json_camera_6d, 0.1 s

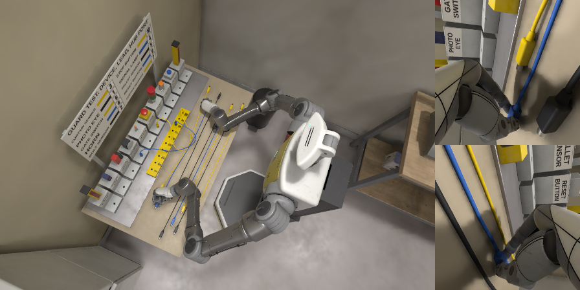R -53 -269 1752, 17 -39 91, -91 -41 0, 2, tips 16 36 134, 17 61 135, 7 48 68, -11 46 60. L -336 329 1513, -39 82 43, 90 43 -1, 2, tips 16 -38 134, 17 -62 136, 7 -49 68, -11 -47 60. Base. Camera 1580, 10 -33 -94
{"right": {"position": [-0.053, -0.269, 1.752], "rotation": [-0.369, 0.828, 0.423, -0.914, -0.406, -0.002], "gripper": 0.002, "thumb": [0.016, 0.036, 0.134], "index": [0.017, 0.061, 0.135], "middle": [0.007, 0.048, 0.068], "ring": [-0.011, 0.046, 0.060]}, "left": {"position": [-0.336, 0.329, 1.513], "rotation": [0.191, -0.381, 0.905, 0.902, 0.432, -0.009], "gripper": 0.002, "thumb": [0.016, -0.038, 0.134], "index": [0.017, -0.062, 0.136], "middle": [0.007, -0.049, 0.068], "ring": [-0.011, -0.047, 0.060]}, "base": [0.000, 0.000, 0.000]}

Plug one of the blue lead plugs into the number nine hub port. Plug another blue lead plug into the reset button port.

{"right": {"position": [-0.050, -0.271, 1.739], "rotation": [-0.376, 0.828, 0.415, -0.911, -0.412, -0.004], "gripper": 0.000, "thumb": [0.020, 0.069, 0.120], "index": [0.023, 0.030, 0.118], "middle": [0.007, 0.048, 0.067], "ring": [-0.011, 0.046, 0.060]}, "left": {"position": [-0.328, 0.321, 1.497], "rotation": [0.185, -0.396, 0.899, 0.902, 0.431, 0.004], "gripper": 0.000, "thumb": [0.020, -0.071, 0.119], "index": [0.024, -0.029, 0.119], "middle": [0.007, -0.049, 0.068], "ring": [-0.011, -0.047, 0.060]}, "base": [0.000, 0.000, 0.000]}
